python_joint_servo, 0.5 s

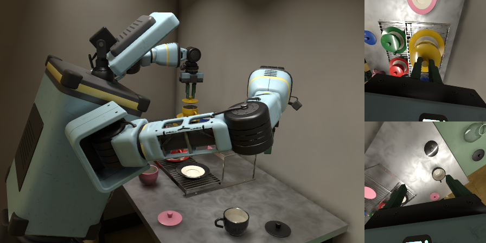R joints 135 48 -96 91 104 -100 -107, 521 -294 287, 0 -1 -100, -50 -87 1, 100. L joints 138 30 -121 47 118 -92 -90, 639 361 274, -1 0 -100, 98 -20 -1, 18. Torso joints 435. Base. Camera -167 -974 666, 47 82 -32, 87 -49 3
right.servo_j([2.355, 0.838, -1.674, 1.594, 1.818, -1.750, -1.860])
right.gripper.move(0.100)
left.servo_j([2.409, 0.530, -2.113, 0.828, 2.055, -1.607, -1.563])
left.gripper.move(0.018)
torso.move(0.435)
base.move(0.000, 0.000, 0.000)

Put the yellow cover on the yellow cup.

right.servo_j([2.355, 0.839, -1.674, 1.595, 1.818, -1.750, -1.859])
left.servo_j([2.367, 0.565, -2.099, 0.894, 2.030, -1.540, -1.533])
left.gripper.move(0.000)
